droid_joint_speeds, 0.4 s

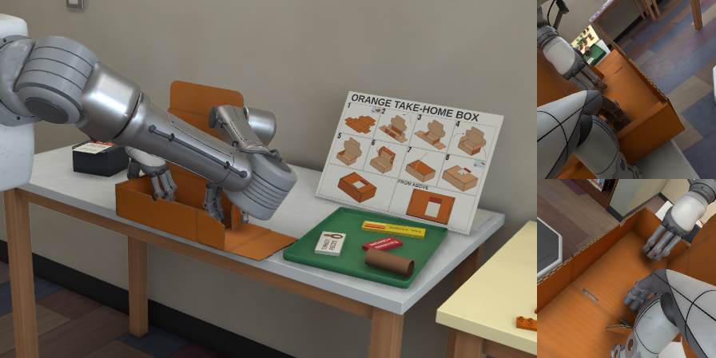R joints 47 37 -46 93 73 -80 -40, 633 -148 789, 2 -24 -97, -3 97 -24, 64, tips 12 13 134, 24 94 135, 6 93 135, -11 95 135. L joints 62 47 -77 101 85 -46 -30, 610 90 782, 7 8 -99, -1 100 8, 64, tips 12 -11 135, 25 -90 135, 6 -91 136, -12 -92 132. Torso joints 695. Base. Camera -625 -1091 1394, 79 53 -31, 57 -82 4

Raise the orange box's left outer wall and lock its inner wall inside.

[-0.10, 0.20, 0.24, 0.35, 0.09, 0.12, -0.01, 0.40, 0.000, 0.000, 0.000, 0.001, -0.017, 0.000, 0.000, -0.007, 0.000, -0.002, 0.053, -0.006, -0.01, -0.01, -0.01, -0.01, -0.02, 0.01, 0.00, 0.37, 0.000, 0.000, 0.000, 0.000, 0.000, 0.000, 0.000, 0.000, 0.000, 0.000, 0.000, 0.000, 0.000, 0.000, 0.000, 0.000]
